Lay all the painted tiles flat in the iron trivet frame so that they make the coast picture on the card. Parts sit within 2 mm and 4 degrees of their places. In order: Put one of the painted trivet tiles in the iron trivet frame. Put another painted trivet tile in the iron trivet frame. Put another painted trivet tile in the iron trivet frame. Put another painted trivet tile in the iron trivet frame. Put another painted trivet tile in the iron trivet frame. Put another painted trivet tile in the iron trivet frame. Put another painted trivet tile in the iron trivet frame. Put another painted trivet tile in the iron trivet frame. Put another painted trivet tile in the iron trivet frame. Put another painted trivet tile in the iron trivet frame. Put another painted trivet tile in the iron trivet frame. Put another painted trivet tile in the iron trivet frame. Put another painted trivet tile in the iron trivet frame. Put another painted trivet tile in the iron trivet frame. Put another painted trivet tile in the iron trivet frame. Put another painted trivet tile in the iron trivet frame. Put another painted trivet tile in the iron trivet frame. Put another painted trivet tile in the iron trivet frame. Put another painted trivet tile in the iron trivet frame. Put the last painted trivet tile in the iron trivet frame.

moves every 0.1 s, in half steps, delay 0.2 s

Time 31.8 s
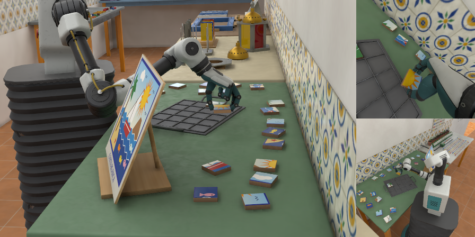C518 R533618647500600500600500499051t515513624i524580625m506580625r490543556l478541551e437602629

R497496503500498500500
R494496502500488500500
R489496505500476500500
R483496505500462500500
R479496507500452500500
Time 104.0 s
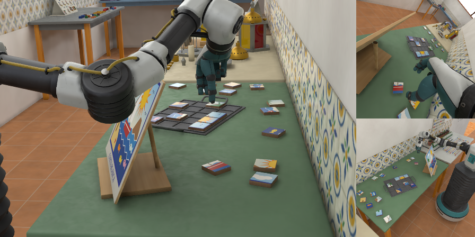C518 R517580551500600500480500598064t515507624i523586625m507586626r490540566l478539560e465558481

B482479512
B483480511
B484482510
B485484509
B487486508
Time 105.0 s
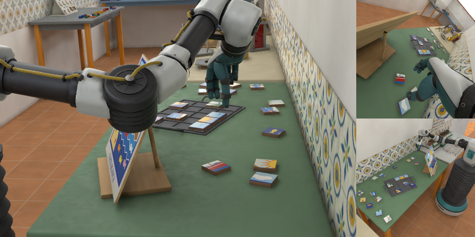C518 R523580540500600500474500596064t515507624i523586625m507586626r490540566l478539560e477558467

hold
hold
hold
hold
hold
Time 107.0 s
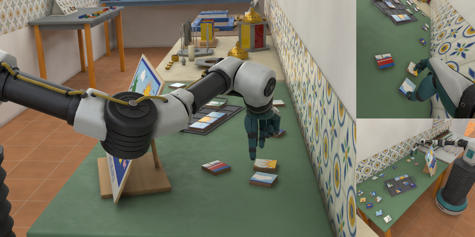C518 R545614536499600500533500594064t515507624i523586625m507586626r490540566l478539560e474571466

R503514495
hold
R496496500498500499500
hold
hold
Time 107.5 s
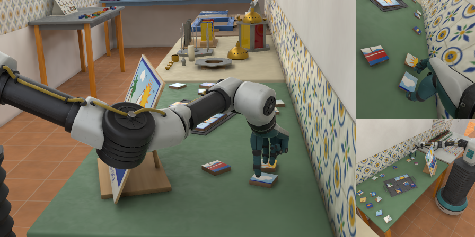C518 R549623534500600501547500588064t515507624i523586625m507586626r490540566l478539560e473575466

hold
R497514498
R498532496
R497536498
R498524499t500505500i500495500m500495500
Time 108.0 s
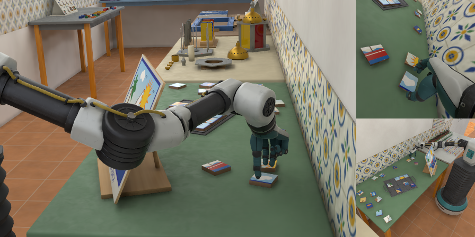C518 R549625534500600500547500588064t515507624i523586625m507586626r490540566l478539560e472576467

R497512498
R497502498t500505500i500495500m500495500
Rt500504500i500495500m500495500
Rt500504500i500495500m500495500
Rt500503500i500499500m500499500
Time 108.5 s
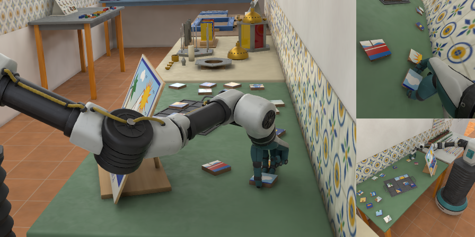C518 R549630534500600500547500588054t515512624i523581626m507581626r490540566l478539560e471579469

Rt500508500i500498500m500498499r500500498l501500498
Rt501514498i500496499m500495498r500500497
R497492498i500495499r500500497l501500497
R497478498t501514498i499493499m499492498r500500497
R497462498r500500497l501500497
R491442495500490500500m500492499r500500497
R486432489502478501500r500501497l500500498
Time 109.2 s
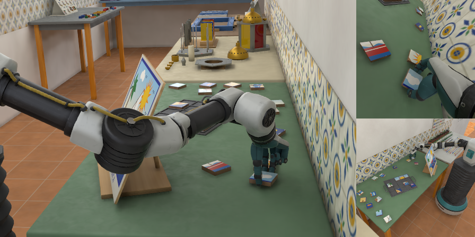C518 R549628534500600500547500588051t515514624i523580625m506580625r490540562l479539556e471578468

R478442482500464500500r500501497l500500498
R468466476500454500500
R461482472500450500500r500501498l500501498
R459484468502450501500
R465488474502460501500
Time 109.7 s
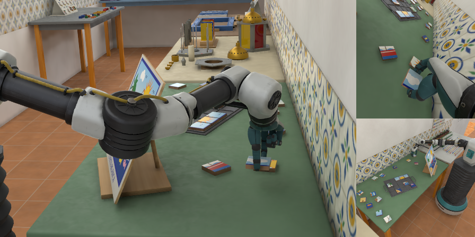C518 R545618531500600500522500598051t515514624i523580625m507580625r490541558l479539553e475569463

R473492479502472501500t500513499r500501499l500501499
R484494488500486500500
R491494495500494500500
hold
hold
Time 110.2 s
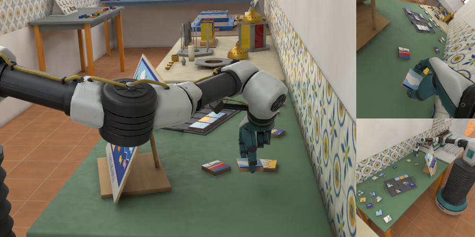C518 R539616526500600500496500600051t515513624i523580625m507579625r490542556l478541551e476561458

hold
hold
R495496497
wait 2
R495494497
hold
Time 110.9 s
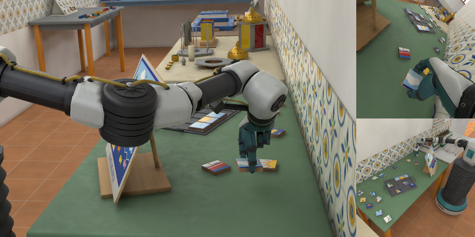C518 R539616526500600500495500600051t515513624i523580625m507579625r490542556l478541551e476561458

hold
hold
R496494500
R496484500e499500506
R496468500e497488505
R495454497e497478505
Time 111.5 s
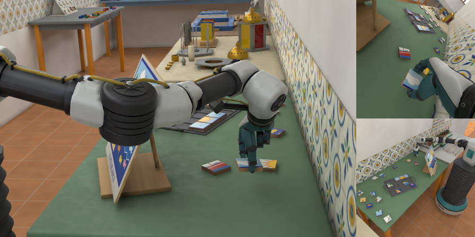C518 R539616525500600500495500600051t515513624i523580625m507579625r490542556l478541551e476561458

R495446497e497472505
R495448497e496474507
R497452498e497474510
R496458500e495476511
R496454500e495472511
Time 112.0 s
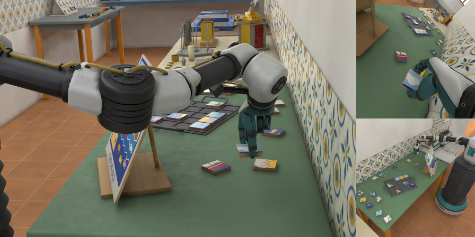C518 R539606525500600501495499600051t515513624i523580625m507579625r490542556l478541551e475554458

R496454500e495470511
R496452500e497468510
R496456500e497468510
R497456498e497466510
R497452498e498464511
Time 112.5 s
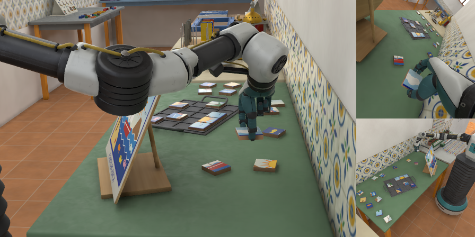C518 R539595526500600501495499600051t515513624i523580625m507579625r490542556l478541551e474546460

R496454500e498464511
R496454500e498464511
R496456500e498464511
R496454500e499462509
R494454499e499462509
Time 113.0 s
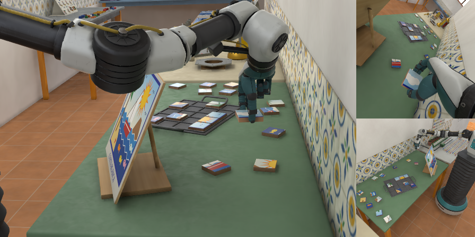C518 R539584525500600500495499600051t515513624i523580625m507579625r490542556l478541551e474537461

R497458498e499464509
R496468500e498468511
R496480500
hold
hold
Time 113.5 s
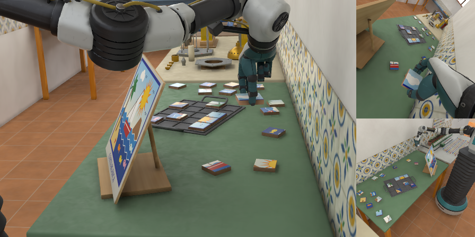C518 R539575525500600500495500600051t515513624i523580625m507579625r490542556l478541551e473527462

hold
hold
hold
B501500500
B506504502
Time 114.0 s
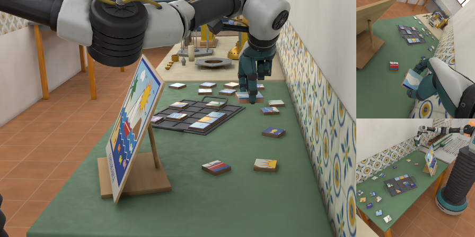C518 R539574525500600500495500600051t515513624i523580625m507579625r490542556l478541551e473526462

B516510505
B527517508
B536522510
B542526512
B545528513
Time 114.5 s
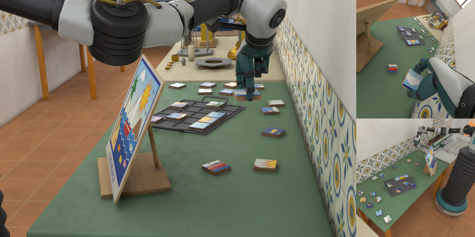C518 R537574532500600501494499600051t515513624i523580625m507579625r490542556l478541551e472526470

B544527513
B540525512
B532520510
B522514507
B511507503
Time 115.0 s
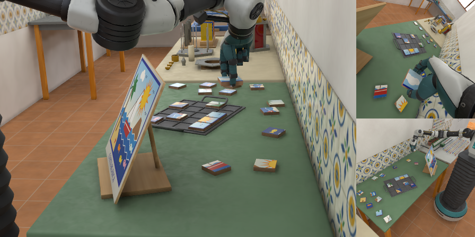C518 R531574568500600500490500599051t515513624i523580625m507579625r490542556l478541551e469526500

B506502502
B511499503
B522499505
B532499507
B540500510
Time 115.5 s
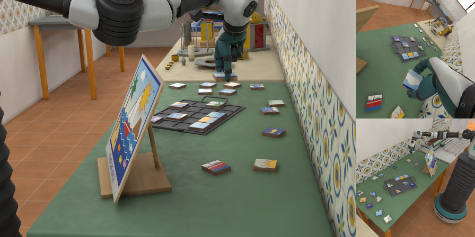C518 R530574577500600501488499599051t515513624i523580625m507579625r490542556l478541551e469526510

B545500511
B546500511
B545499511
B541499511
B536500509
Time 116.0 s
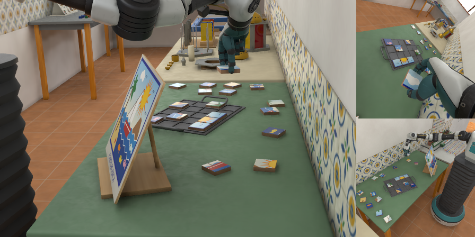C518 R535574604500600500485500599051t515513624i523580625m507579625r490542556l478541551e476526533

B528500507
B518500504
B508500502
B507500502
B514500504
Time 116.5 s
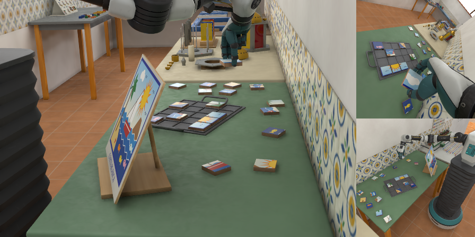C518 R538574625500600500482500598051t515513624i523580625m507579625r490542556l478541551e481526552

B525501506
B534502508
B542502510
B546502511
B546502511
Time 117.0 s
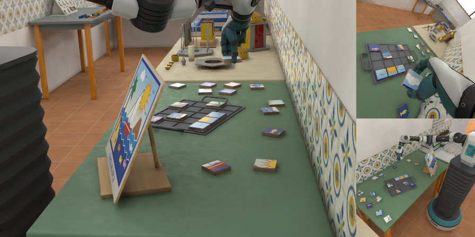C518 R539574634500600501481499598051t515513624i523580625m507579625r490542556l478541551e483526564

B543502510
B539502509
B533501508
B524501506
B513500504
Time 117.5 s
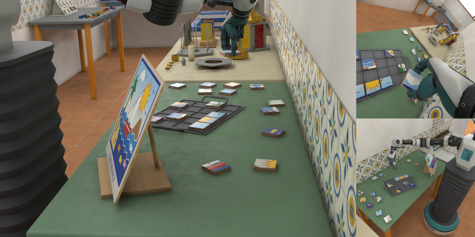C518 R541574665500600500477500597051t515513624i523580625m507579625r490542556l478541551e489526590

B507500502
B510497502
B519494504
B529491507
B537490509
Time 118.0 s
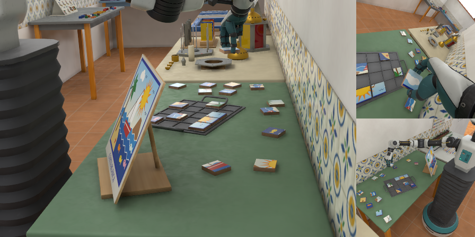C518 R542574674500600500476500597051t515513624i523580625m507579625r490542556l478541551e491526599

B544488511
B546487511
B546487511
B542488510
B536489509
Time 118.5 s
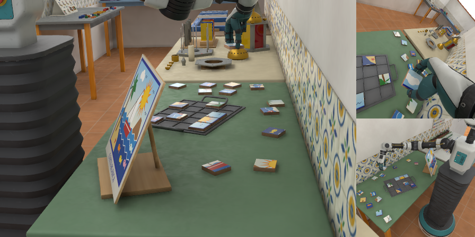C518 R549574699500600500472500596051t515513624i523580625m507579625r490542556l478541551e499526622

Rt501514498i501494500m499493499l500501500 B528492507
B520495505
hold
hold
hold
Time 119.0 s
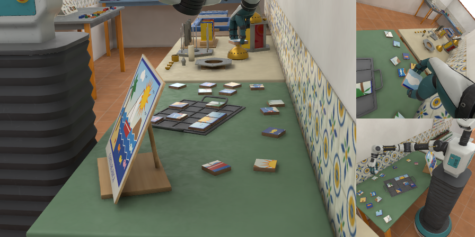C518 R555574719499600500470500595051t515513624i524580626m506580626r490542556l478542551e507526640

hold
hold
hold
hold
hold
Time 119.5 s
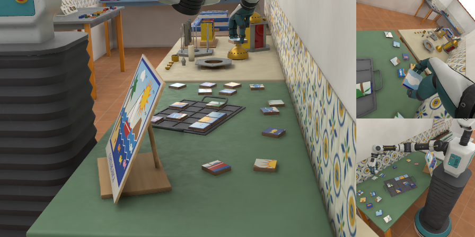C518 R554574719500600501470499595051t515514624i524580626m506580626r490542556l478542551e507526641

hold
hold
R490510487500492500500
R486530474500484500500
R481550460500476500500
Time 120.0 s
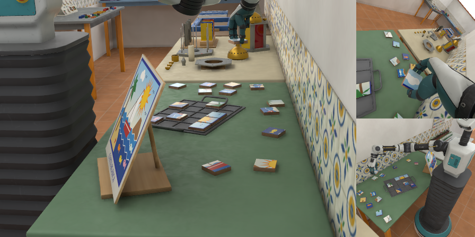C518 R554574719500600500470500595051t515514624i524580626m506580626r490542556l478542551e507526641

R479560449500472500500
R473566443500468500500
R472566441500468500500
R470566440500468500500i499493499r499501500
R470566437500468500500
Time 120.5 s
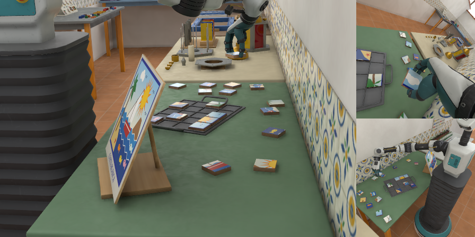C518 R551587710500600500451500587051t515514624i524580626m506580626r490543556l478542551e507527636

R468564437500470500500
R468564434500470500500
R466562433499470499500
R466560433500472500500
R463560433500472500500
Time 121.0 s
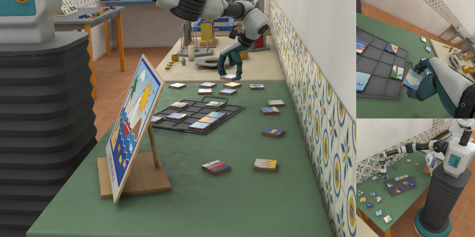C518 R544605694500600501429499570051t515513624i524580625m506580626r489543556l478542551e506531631

R465558434500474500500
R472546447499478499500
R480528464499486499500
R488512481
hold
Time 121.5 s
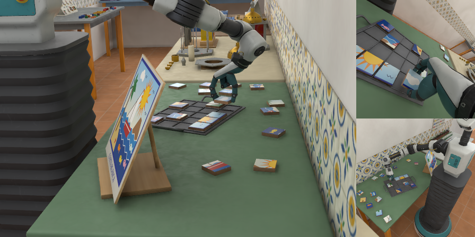C518 R537621678500600501415500552051t515513624i524580625m506580626r489543556l478542551e503535626

hold
hold
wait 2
R496494504
hold
hold
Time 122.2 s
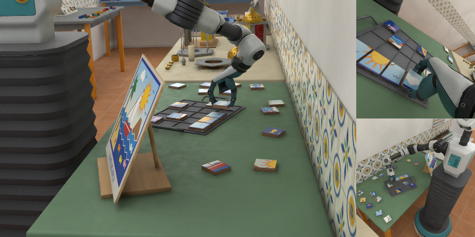C518 R536623676500600500413500550051t515513624i524580625m506580626r489543556l478542551e503536625

hold
R500512500500498500500
R500526500
R496528501501498501500
R496516501
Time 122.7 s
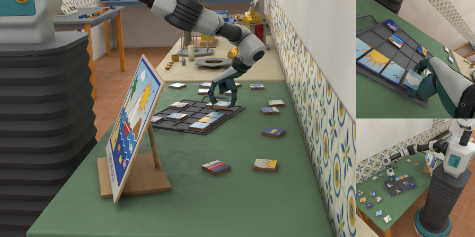C518 R536625676500600500413500549051t515513624i524580625m506580626r489543556l478542551e503537626

hold
R496500498t501510499i499495500m500495499
Rt500504500i500498500m500498500
Rt500499500i500501500m500501500
Rt500497500i500503500m500503500
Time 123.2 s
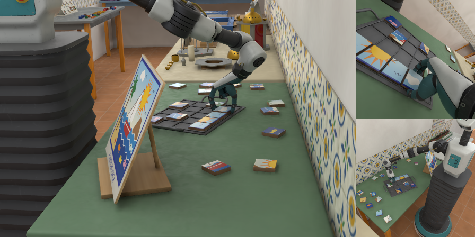C518 R536629676500600501413499549052t516513624i523580626m506580626r489543556l478542551e500542631

Rt500495500i500505500m500505500
Rt500495500i500506500m500506500r500498503l501498502
Rt500497500i500503500m500504500r500499503l500499503
Rr500498506l501498505
R496494498r500499504
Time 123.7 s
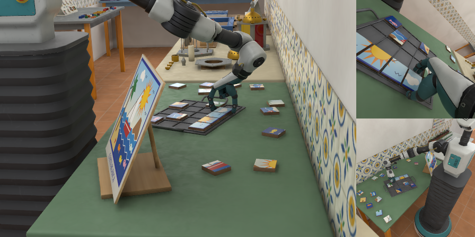C518 R536629676500600501413499549064t515507624i524586626m506586626r490542558l478541552e500542631

R497480497r500500502l500500502
R499464493r500500502l500500502
R502450473499502499500
R504450452500504500500r500500502
R507460432500506500500r500500502l501500502
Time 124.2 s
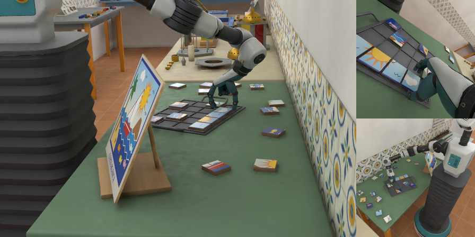C518 R537625675500600501413499549065t515507624i524586626m506587626r490541563l478539557e501539628

R509472420500508500500
R511484407500510500500
R512490400500510500500r500499501
R508494415499508501500
R503494442
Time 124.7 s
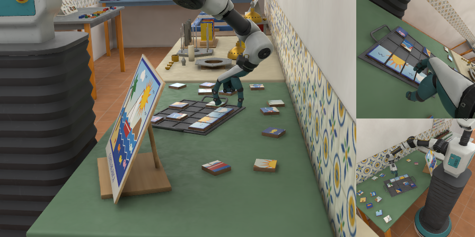C518 R540618656500600500416500554065t515507624i524586626m506587626r490541565l479539559e508520618

R498492472499502501500
R496492490500502500500
hold
hold
hold
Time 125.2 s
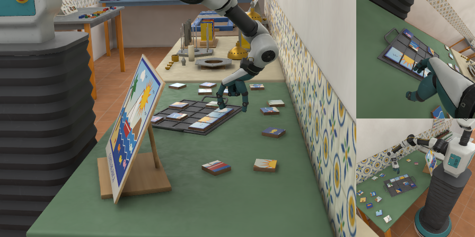C518 R542618646500600500418500557065t515507624i524586626m506587626r490540566l479539560e509515617

hold
hold
R493494501
hold
R494494500
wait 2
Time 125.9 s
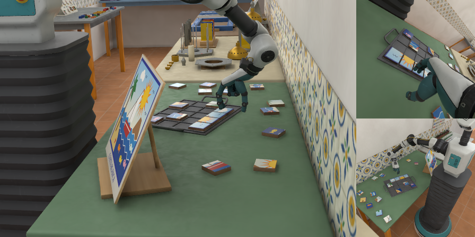C518 R541618646500600500418500557065t515507624i524586626m506587626r490540566l479539560e509515617

B496501495
B484503481
B469506462
B458509449
B457510448
B464508457
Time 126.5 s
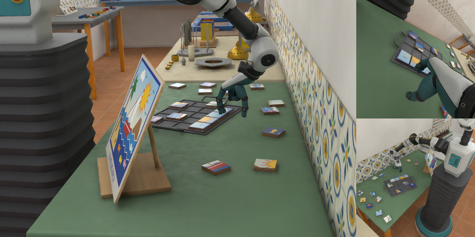C518 R539619629499600499422500562065t515507624i524586626m506587626r490540566l479539560e506515605

B480504475
B488501484
B483499477
B470498461
B460498449
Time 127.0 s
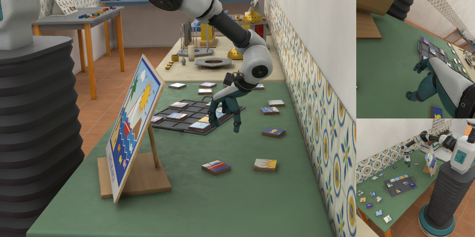C518 R531618597500600500430500571065t515507624i524586626m506587626r490540566l479539560e495515575

B458498448
B465499458
B481499478
hold
hold
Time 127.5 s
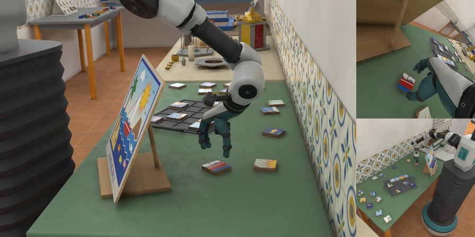C518 R520618552500600502442499581065t515507624i524586626m506587626r490540566l479539560e482515541

hold
hold
hold
hold
hold
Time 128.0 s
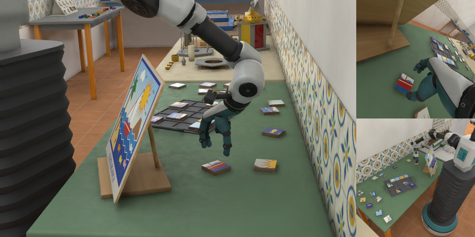C518 R521618556500600500442500581065t515507624i524586626m506587626r490540566l479539560e480515539

hold
hold
hold
R497516505
R499536506
